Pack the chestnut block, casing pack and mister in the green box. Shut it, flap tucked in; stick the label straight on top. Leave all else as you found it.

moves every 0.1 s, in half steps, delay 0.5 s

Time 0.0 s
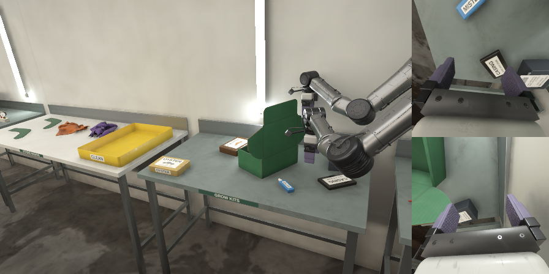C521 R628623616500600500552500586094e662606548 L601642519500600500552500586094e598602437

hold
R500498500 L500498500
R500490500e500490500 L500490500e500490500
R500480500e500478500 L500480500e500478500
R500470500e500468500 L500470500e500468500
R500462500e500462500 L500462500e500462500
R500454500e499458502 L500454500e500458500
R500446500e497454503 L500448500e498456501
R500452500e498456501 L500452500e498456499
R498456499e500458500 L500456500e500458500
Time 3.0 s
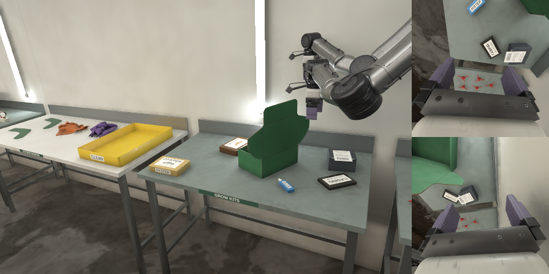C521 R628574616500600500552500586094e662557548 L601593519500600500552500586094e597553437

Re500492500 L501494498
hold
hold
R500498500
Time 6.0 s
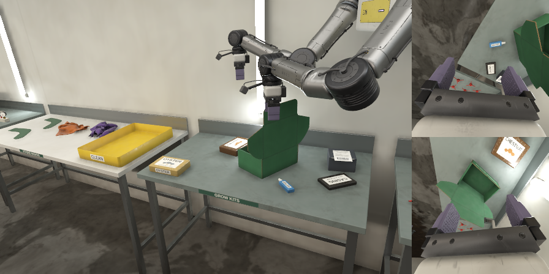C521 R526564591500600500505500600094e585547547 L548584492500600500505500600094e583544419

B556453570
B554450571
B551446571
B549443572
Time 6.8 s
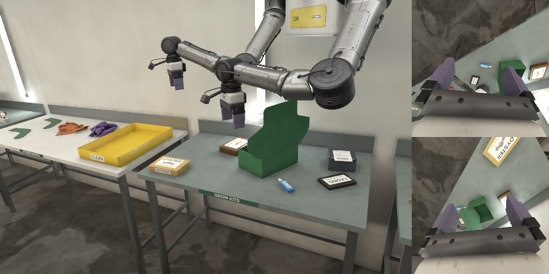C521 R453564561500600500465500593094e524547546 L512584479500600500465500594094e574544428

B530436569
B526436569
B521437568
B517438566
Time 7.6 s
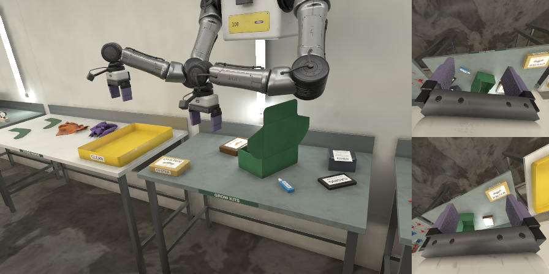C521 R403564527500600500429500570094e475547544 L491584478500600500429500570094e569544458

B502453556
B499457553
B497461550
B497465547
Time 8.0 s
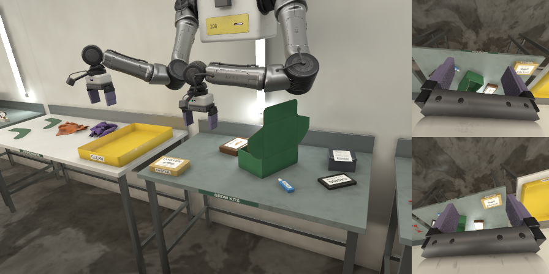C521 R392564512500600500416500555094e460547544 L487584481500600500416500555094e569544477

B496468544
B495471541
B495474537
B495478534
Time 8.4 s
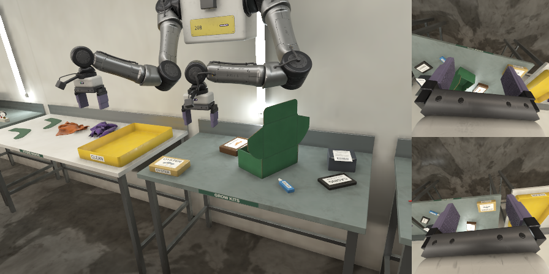C521 R389564501500600500408500540094e451547543 L488584486500600500408500540094e570544496

B495481531
B495484527
B495486523
B496489519
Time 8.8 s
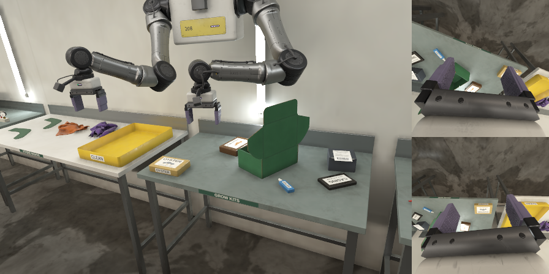C521 R390565492500600500404500528094e447547543 L491584491500600500404500528094e571544510

B497492515
B498494512
B499496508
hold
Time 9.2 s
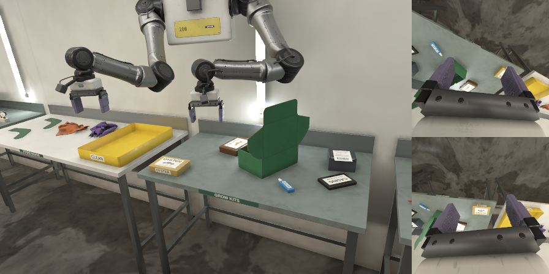C521 R394564487500600500402500519094e446547543 L494584494500600500402500519094e572544521

hold
R498500479 L508492515505496512494
R493502452 L517490532512490524487
R491502426498498499500 L535506558519482533500
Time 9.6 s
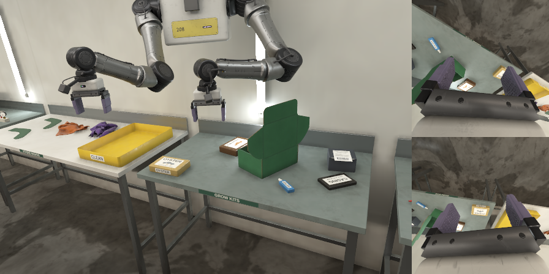C521 R396564484500600500401500515094e446547542 L496584496500600500401500515094e572544525

R486500412496496501500 L549526579525472537479
R487498419 L560544593524466526500
R485498433496498501500 L562554594517466511486
R483496451496498501500 L560564593511466497500
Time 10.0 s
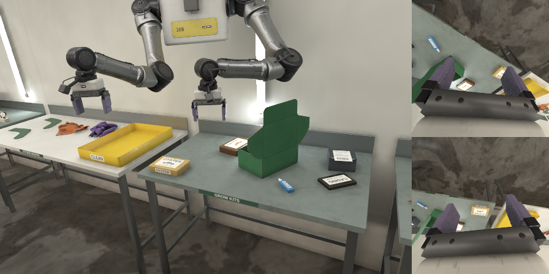C521 R395564481500600500401500515094e444545540 L497583499494600503401494512094e577545529

R483494466496498501500 L560570591506466487488
R483494480496500501500 L559576589499468481500
R484494491496500501500 L558580586495470475483
R487496502496500501500 L556582586493472475500
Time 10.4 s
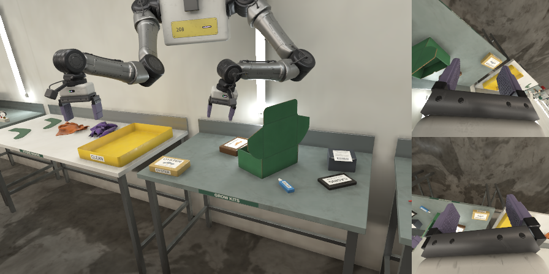C521 R393565464500600499401500513094e435536531 L508589516471595514404473488069e596549549

R487494509496502501500 L552586584493476475500
R487496517 L549588581492480477500e506508564
R485496521498502501500 L544592578491484481500e501510561
R489496524 L540596575492488485500e493512558
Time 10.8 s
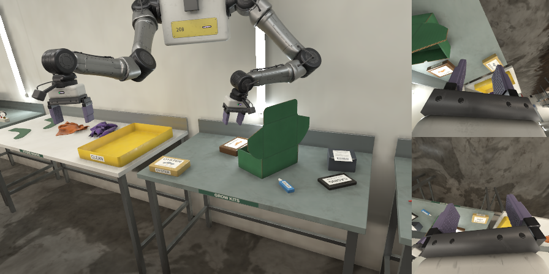C521 R389564457500600496401500512094e431532528 L521605535478597510408483464049e606549567

R491498524498502499500 L535598573495492490500e486516552
R492502519 L523588555498496493500e480516538
R494504513 L513570533e479516523
L504538514498500499500e486510511
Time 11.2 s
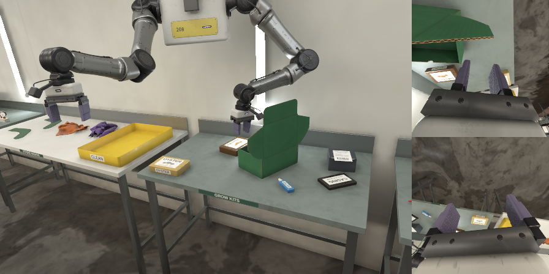C521 R386562460499600493401500513094e431534530 L532624554494600502414496449040e607551582

L503512505
R500500500
hold
L499502498
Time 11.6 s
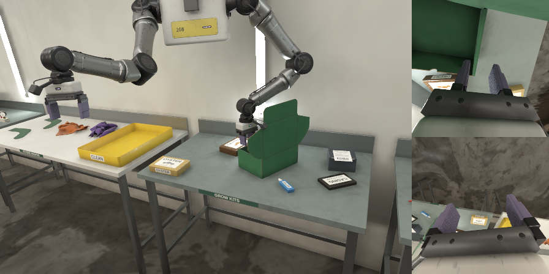C521 R384562464499600492401500514094e432537532 L539644567501600498417500445040e603555591

L498522499
L495544503
L495552503501500498500
L498550499
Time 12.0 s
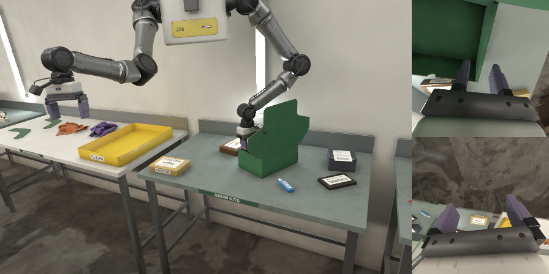C521 R384563465499600492401500514094e432537532 L539647568501600498417500445040e603555591

L501542498
L502534501
L499520502
hold
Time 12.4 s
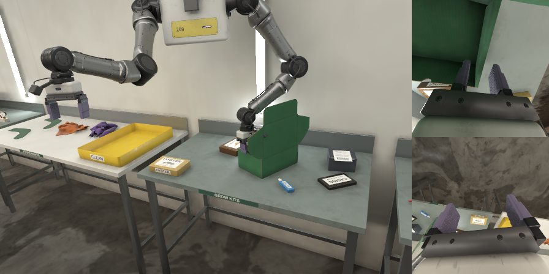C521 R384563465499600492401500514094e432537532 L538655569502600498417500445040e598559592

hold
L500500500500500500460
hold
L500500500
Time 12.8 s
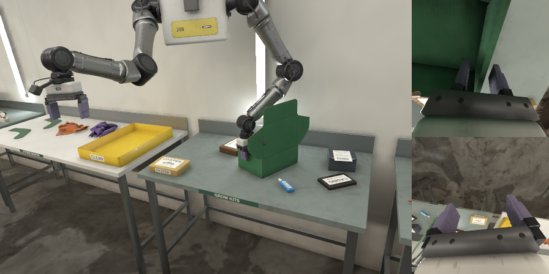C521 R384563465499600492401500514094e432537532 L538663569502600498417501445040e594561592

hold
hold
hold
hold
hold
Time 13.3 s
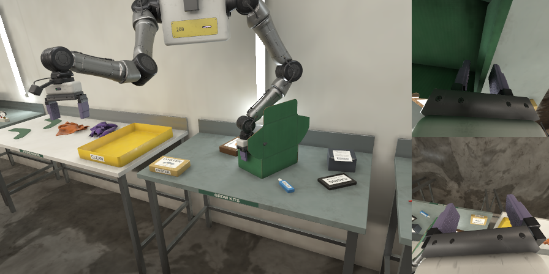C521 R384563465499600492401500514094e432537532 L538663569502600498417501445034e594561592

hold
hold
L500478500
L499458502500502500500e526484497
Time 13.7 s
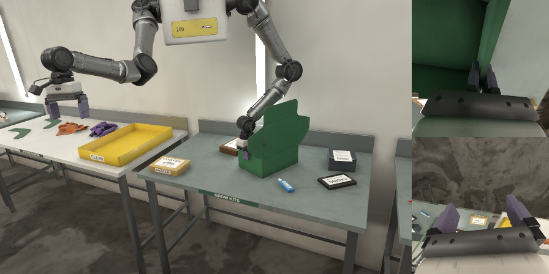C521 R384563465499600492401500514094e432537532 L538663569502600498417500445009e594561592

L491446510500512500500e527482493
L478446517500526500500
L471462529500540500500
L468484536500548500500
L472494540501552498500
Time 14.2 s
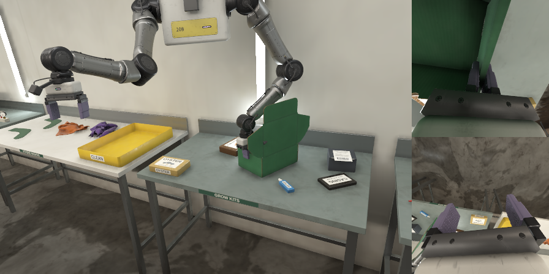C521 R384563465499600492401500514094e432537532 L538658569502600498416500445009e597560592

L476496539501552498500
L482498540500552500500e494504486
L487500542500554500500e496504484
L495500538501554498500e498502487
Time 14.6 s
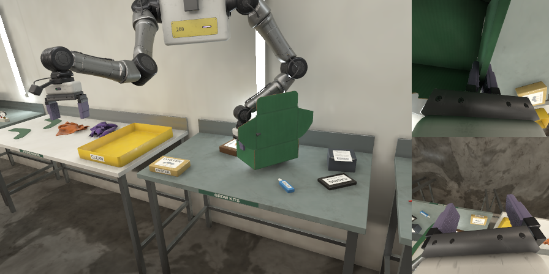C521 R384563465499600492401500514094e432537532 L533650575501600497404500470009e599558590

L499498537501552498500e500500487
L504498535500552500500e502496486
L509500532500552500500e505496485
L516500530501552498500e507494483
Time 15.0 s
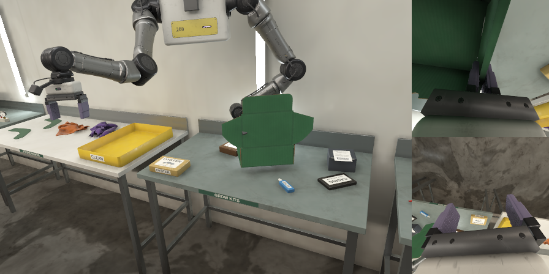C521 R384563465499600492401500514094e432537532 L529650583499600497401500511009e598559588

L520500525499554498500e510492482
L523498520498552499500e512490481
L526498516500552500500
L532500512500554500500
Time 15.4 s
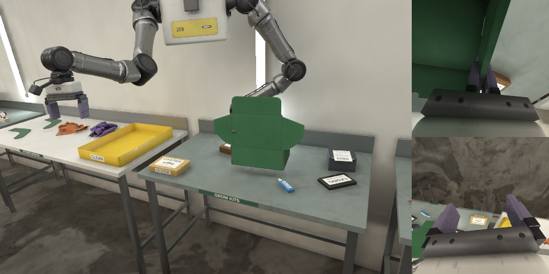C521 R384562465499600492401500514094e432537532 L529650591498600497413500550009e598559585

L534500506500552500500
L535500500498552499500
L537498494498554499500
L538498486498552499500e513480458
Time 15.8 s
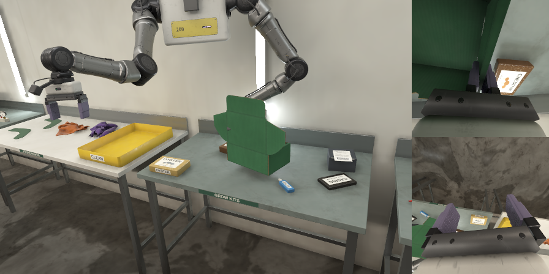C521 R384563465499600492401500514094e432537532 L534649596498600498440500580009e600557580

L537500480500552500500
L537502474500552500500
L538506472500552500500
L535514467498550499500
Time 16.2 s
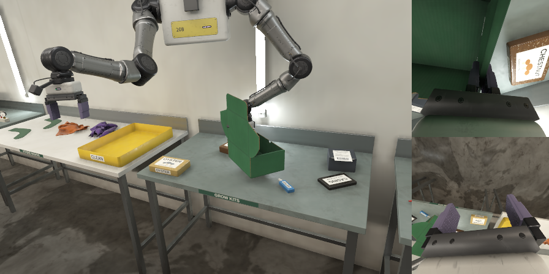C521 R384563465499600492401500514094e432537532 L542650596497600499478500598009e604553574

L529524465498546499500
L519540472500534500500
L510550482500520500500
L504542493
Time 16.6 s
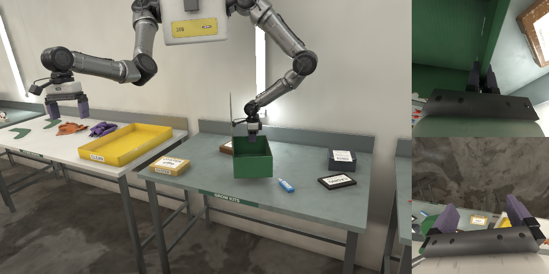C521 R384563465499600492401500514094e432537532 L550650591497600501518500598009e606549565

L502530499499504502515
L500516500499502502500
hold
hold
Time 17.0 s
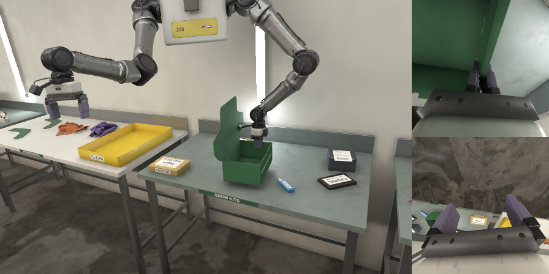C521 R384563465499600492401500514094e432537532 L555659585497600502544500590009e602550559

L500500500
hold
hold
hold
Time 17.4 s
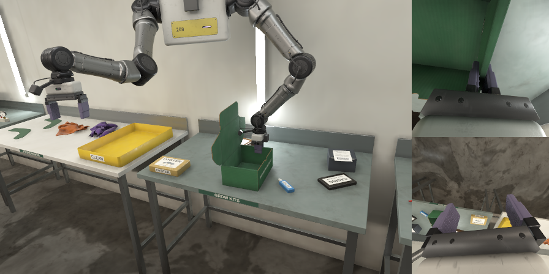C521 R384563465499600492401500514094e432537532 L555663585497600501545500589009e600551560

L500474500500500500507e510488488
L498448501500500500517
L500426500
R500500500499498502500 L499410502500498500513
R498498499500490506500 L501392511501490498500
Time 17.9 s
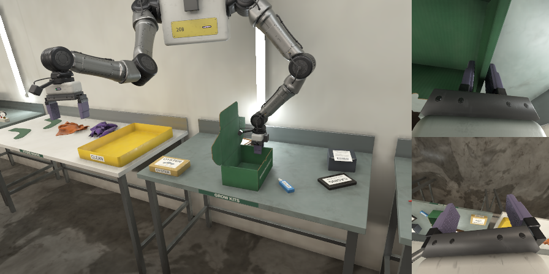C521 R384563465499600492401500514094e432537532 L555663585497600501545500589024e600551560

R496496501500480513500 L502382521499480498515e555446512
R493496502501468517500 L502384542497464497500e551456532
R494498500500462521500 L499392558497448497518e542470548
R494500500501462519500 L492412569497438497500
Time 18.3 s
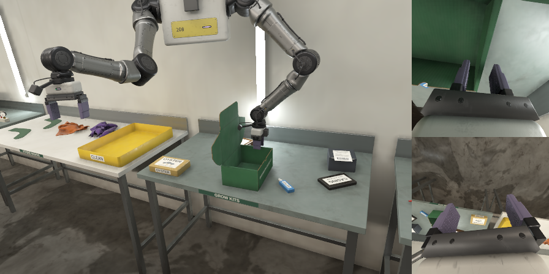C521 R384562465499600492401500514094e432537532 L555650585497600501545500589045e608544558

R496500499501464517500 L487432573497436497519
R497500497500468515500 L479452577496434499500
R499502498500474513500 L476468580496434499500
R498502499501476511500 L470484579498436499500
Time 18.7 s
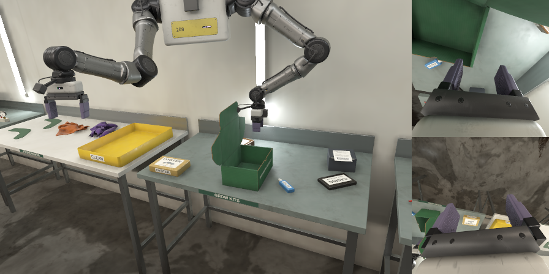C521 R383562465490599491401490495094e431541534 L555625592499600500526501597069e619534564

R498502499500478508500 L464500579498436501500e472542567
R499502498498482506500 L458522584499434502500e461548568
R501502498500484506500 L454544584501436502500
R502504499501486504500 L453570574501444504500
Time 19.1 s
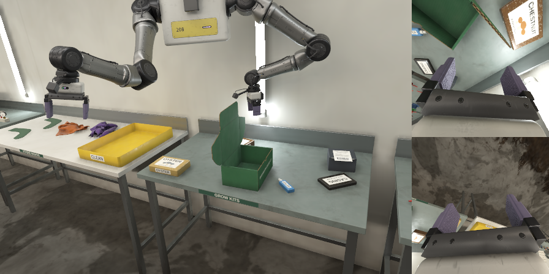C521 R382562464481597488407478470094e429544537 L552612608501600497478503597092e620537578

R502504499499490504500 L455592566501450504500
R501504498499492504500 L462608551503460503500e439544544
L470616539503472503500e436544531
R501502498500498500500 L480620523502482501500e437540523
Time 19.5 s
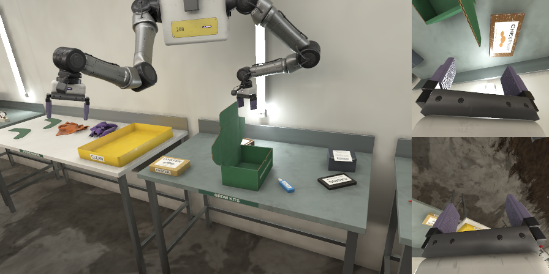C521 R382562464477596484414472457094e428546539 L544614626502600497434503575092e612547593

R500504500500498500500 L487618517502488501500e437536517
R500504500 L491602508502492501500
L497578503
L501542502
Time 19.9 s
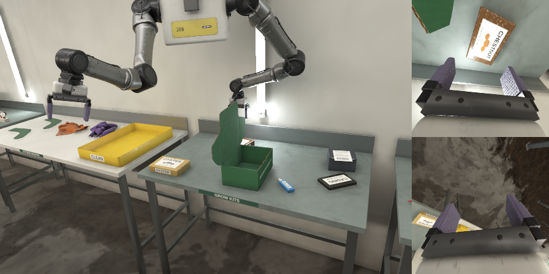C521 R382563464475595483419470450094e428547541 L535635639500600498413501549092e598557604

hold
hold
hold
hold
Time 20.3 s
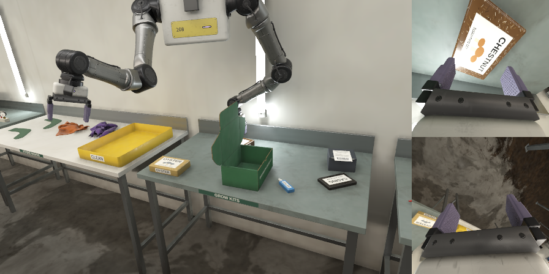C521 R382564464475595482419470449094e428547541 L531659642500600499409500541092e586564608

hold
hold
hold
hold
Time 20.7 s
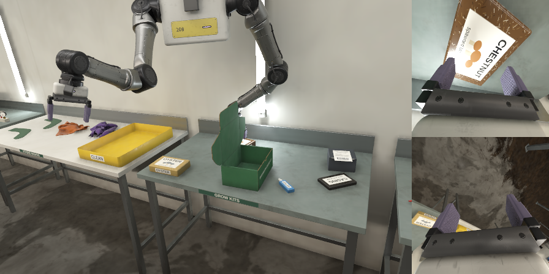C521 R382564464475595482419470449094e428548541 L532662642500600499409500541092e585564608

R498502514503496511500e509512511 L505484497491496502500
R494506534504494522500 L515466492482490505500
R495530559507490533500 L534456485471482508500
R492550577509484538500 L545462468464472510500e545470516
